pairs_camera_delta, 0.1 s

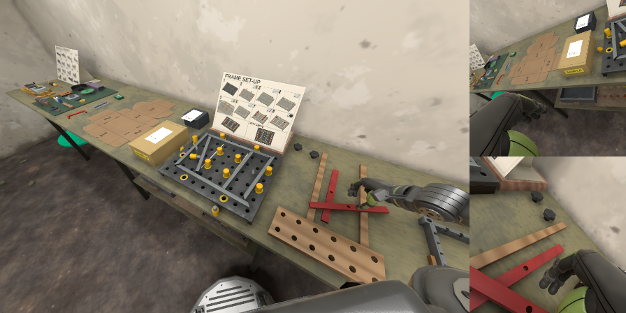R 427 152 550, -5 68 73, 9 -73 68, 32, tips 15 23 125, 24 70 125, 6 70 125, -10 40 65, -22 40 57. L -473 65 235, 0 71 71, 18 70 -70, 96, tips 15 12 123, 21 -106 124, 4 -106 125, -13 -107 122, -28 -104 102. Base. Head -10 45. Camera 1391, 0 -71 -71

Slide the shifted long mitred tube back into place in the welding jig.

R: position x=-24 y=-34 z=-21 rotation rx=+0.1 ry=+1.1 rz=+1.1 grip=+1 thumb thumb_x=+0 thumb_y=+0 thumb_z=+0 index index_x=+0 index_y=-1 index_z=+0 middle middle_x=+0 middle_y=+0 middle_z=+0 ring ring_x=+0 ring_y=+0 ring_z=+0 little little_x=+1 little_y=-1 little_z=+2 | L: position x=+0 y=+1 z=-1 rotation rx=+0.0 ry=+0.0 rz=+0.0 | base forward=+0 left=+0 turn_left=+0.0 | head pan=+0.1 tilt=+0.0
